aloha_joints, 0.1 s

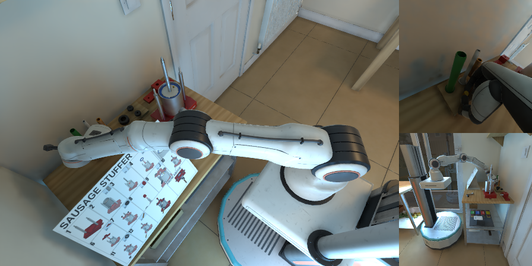R joints -34 76 41 -64 69 100, 817 345 779, 21 14 -97, 53 -85 -1, 2, tips 24 49 154, 26 82 156, 9 62 103, -14 57 92, -30 55 83. Torso joints 535. Base. Camera 157 374 1614, 36 -37 -86, -77 -63 -5
[-0.589, 1.319, 0.714, -1.111, 1.213, 1.743, 0.01, 0.024, 0.049, 0.154, 0.026, 0.082, 0.156, 0.009, 0.062, 0.103, -0.014, 0.057, 0.092, -0.030, 0.055, 0.083, 0.535, 0.000, 0.000, 0.000]

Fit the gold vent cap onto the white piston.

[-0.589, 1.319, 0.713, -1.111, 1.213, 1.743, 0.00, 0.025, 0.054, 0.152, 0.027, 0.077, 0.154, 0.009, 0.062, 0.098, -0.014, 0.057, 0.088, -0.029, 0.056, 0.079, 0.535, 0.000, 0.000, 0.000]
